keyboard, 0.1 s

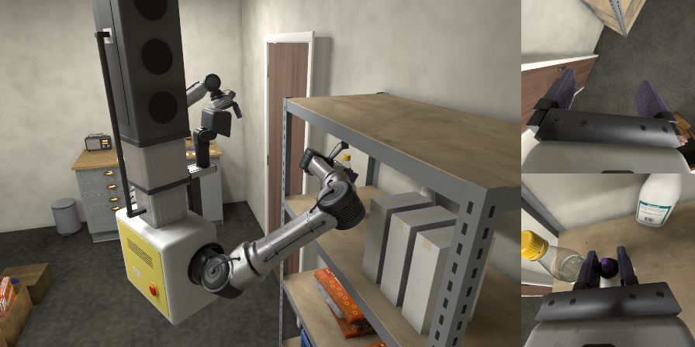R 330 465 1136, 89 42 20, 22 0 -98, 29. L -141 322 1445, 40 91 -10, -80 29 -53, 94. Base. Camera 631, 0 37 93, 100 1 0

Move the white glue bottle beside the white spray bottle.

R> d8 s4 e4 x6
